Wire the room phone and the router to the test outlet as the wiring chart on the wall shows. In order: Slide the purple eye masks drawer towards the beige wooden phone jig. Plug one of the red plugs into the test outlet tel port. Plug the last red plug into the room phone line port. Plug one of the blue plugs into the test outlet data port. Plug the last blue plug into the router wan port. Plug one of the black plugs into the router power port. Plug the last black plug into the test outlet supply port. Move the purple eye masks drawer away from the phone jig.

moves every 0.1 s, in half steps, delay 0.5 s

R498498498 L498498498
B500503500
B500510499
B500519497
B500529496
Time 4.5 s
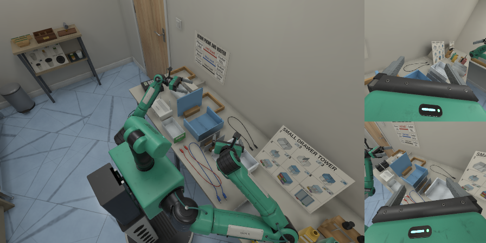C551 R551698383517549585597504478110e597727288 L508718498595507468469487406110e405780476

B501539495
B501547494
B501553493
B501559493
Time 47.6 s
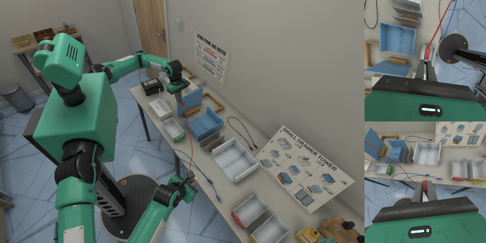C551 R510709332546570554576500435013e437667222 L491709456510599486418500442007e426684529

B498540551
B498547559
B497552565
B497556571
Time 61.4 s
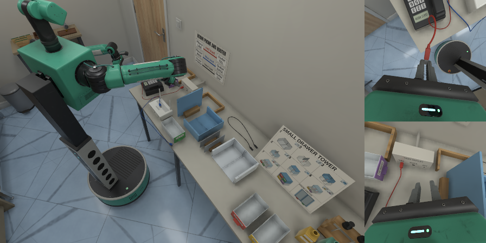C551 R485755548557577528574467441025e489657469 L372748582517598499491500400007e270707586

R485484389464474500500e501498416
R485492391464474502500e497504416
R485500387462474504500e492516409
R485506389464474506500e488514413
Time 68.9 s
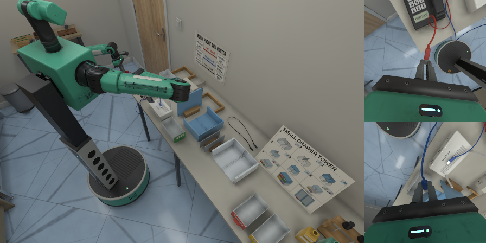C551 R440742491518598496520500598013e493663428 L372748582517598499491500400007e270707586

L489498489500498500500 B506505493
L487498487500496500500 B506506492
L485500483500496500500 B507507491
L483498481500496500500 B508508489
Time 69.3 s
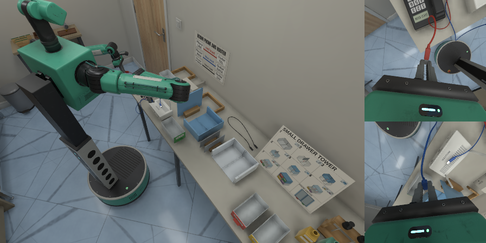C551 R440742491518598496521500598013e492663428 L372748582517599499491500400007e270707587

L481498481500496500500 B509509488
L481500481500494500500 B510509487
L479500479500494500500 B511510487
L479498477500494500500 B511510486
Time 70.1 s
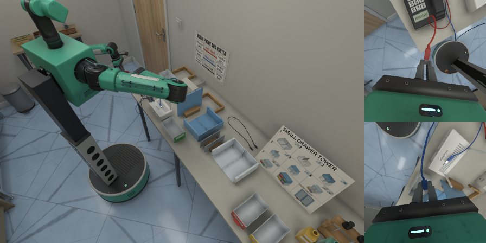C551 R441742493518598495527500596013e489663427 L372748582517599499492500400007e271708597

L477498477500494500500 B512511484
L478498475500494500500 B512511484
L478500475500494500500 B512511485
L480498475500494500500 B511511485
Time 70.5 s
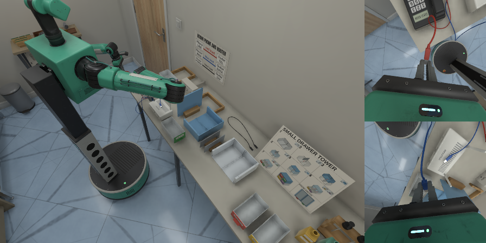C551 R441742495518598494531500595013e486663427 L371748582517599499492501400007e273709605

L479498477498494500500 B511510486
L479500479500494500500 B510509487
L483500479500496500500 B510509487
L485498481500496500500 B509509488
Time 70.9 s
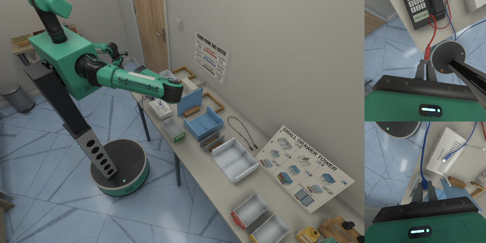C551 R441742497518598493536500593013e483663426 L371748582517599499491501400007e276710613

L483498483500496500500 B508508489
L485500485500496500500 B507507490
L487498485 B507506492
L489498487500498500500 B506505493
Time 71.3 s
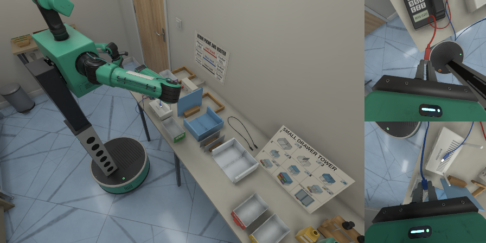C551 R442742498517598492540500592013e481663426 L371748582517599499492500400007e279711621

L491500489 B504504494
L493500492500498500500 B503503496
L494498494 B502502497
hold
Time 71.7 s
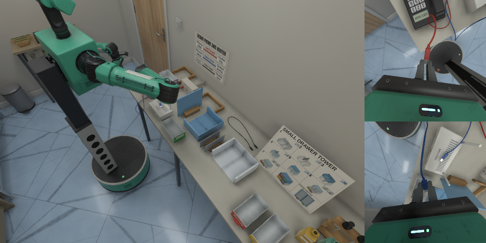C551 R442742499517598492543500590013e478663426 L371748582517599499492500400007e282713626

L498498498
hold
hold
hold
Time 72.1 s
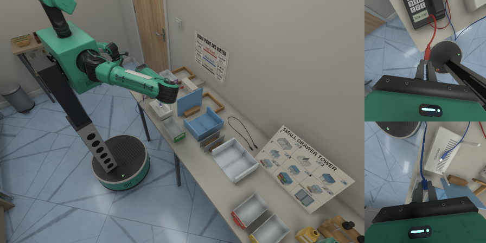C551 R442742500517598492544500590013e477663426 L371748582517599499491500400007e284713629

R489498509500492498500
R477500523500482498500
R461500542500468496500
R448502559502456494500
R441504572501448492500
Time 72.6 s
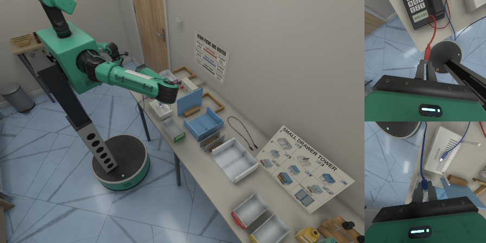C551 R442742500517598492544500590013e477663426 L371748582517599499491500400007e284713629

R441506580501444490500e511520643
R448508591501444490500
R460510596499446492500
R478516599498450494500
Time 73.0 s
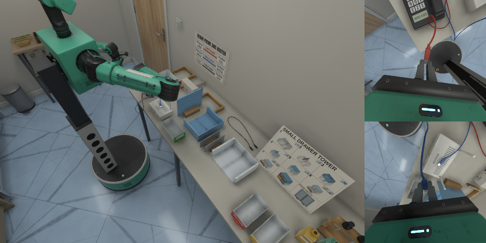C551 R438742505520598494531499595013e480665435 L372748582517599499491500400007e284713629

R495520602500454496500
R518524601502462498500
R534528598502468500500
R548534593502476502500
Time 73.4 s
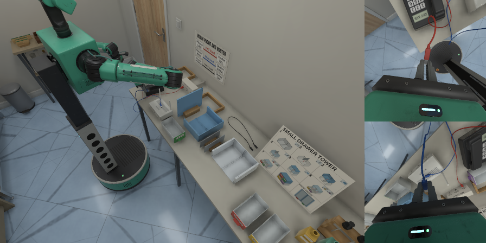C551 R426744523527596504490498600013e482670465 L372748582517599499491500400007e284713629

R561538586502484502500e495498520
R573544575e495502516
R582548563
R589550548502504500500
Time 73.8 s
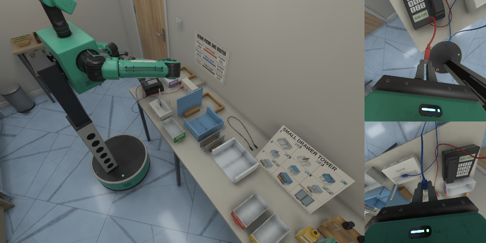C551 R425748546528595513457501590013e480670484 L371748582517599499491500400007e284713629

R596550534502508500500
R603550521502508500500
R606548509
R609546495502500500500
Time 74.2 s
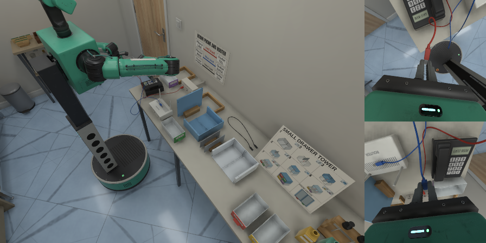C551 R437757565525595516445500584013e478670489 L371748582517599499491500400007e284713629

R609544487502496500500
R603548483500494500500
R591556482500494500500
R569556486502496498500
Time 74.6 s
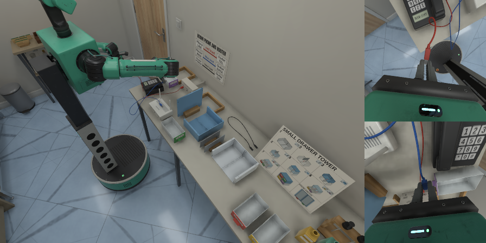C551 R458768575525595515448500585013e478674489 L371748582517599499491500400007e284713629

R545552491
R526540494
R512526495500500500500
R504510498
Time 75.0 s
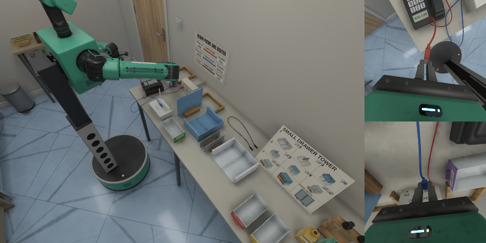C551 R481779573525596516446500584013e478677485 L371748582517599499491500400007e284713629

hold
R500498498
hold
hold
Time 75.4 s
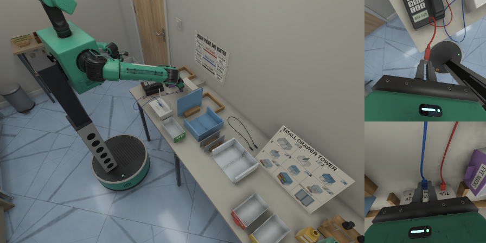C551 R492791571525595517444500583013e476683485 L371748582517599499491500400007e284713629

hold
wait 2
R498498496
hold
hold
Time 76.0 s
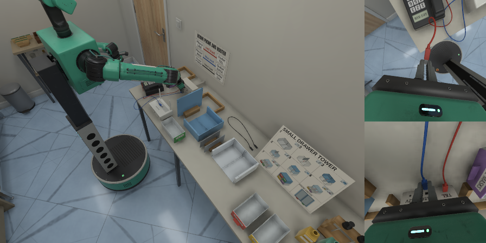C551 R493793571525595517444500583013e475684486 L371748582517599499491500400007e284713629

hold
R508504501500500498500
R516512505500498496500
R519510511
R519502513
R517496511
R517496509
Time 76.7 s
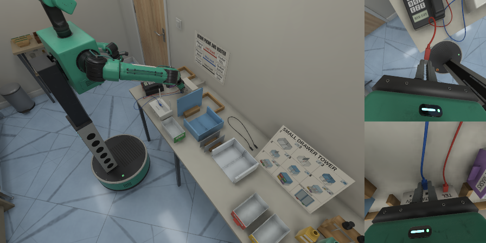C551 R493793571525595517444500583013e475684486 L371748582517599499491500400007e284713629

R517498511
R521496511
R521496511
R523496512
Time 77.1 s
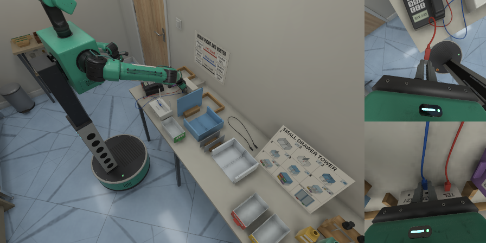C551 R497795573526595517443501582013e474686489 L371748582517599499491500400007e284713629

R521496511
hold
R516496507
hold
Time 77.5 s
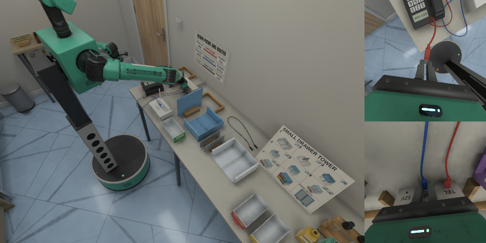C551 R500795575525595517443500582013e473687491 L371748582517599499491500400007e284713629

hold
R510496505
R504496500502500498500
R500496498
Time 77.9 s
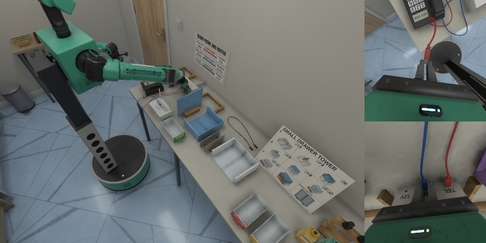C551 R501795576524596516443501582013e472688492 L371748582517599499491500400007e284713629

R496498496500500498500
hold
hold
R496496496
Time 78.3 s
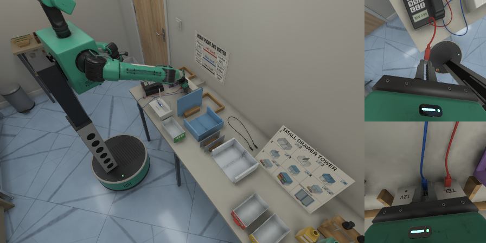C551 R501795576524596516443501582013e472688492 L371748582517599499491500400007e284713629

hold
hold
R496496496500500500515
hold
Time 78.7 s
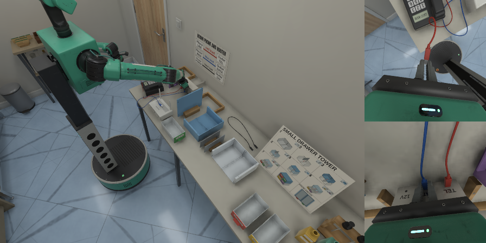C551 R501795576525596516443501582013e473687492 L372748582517599499491500400007e284713630

hold
hold
R496492498500502502500 L502500498500502498500
R490478495502504502500 L506500498500506498500
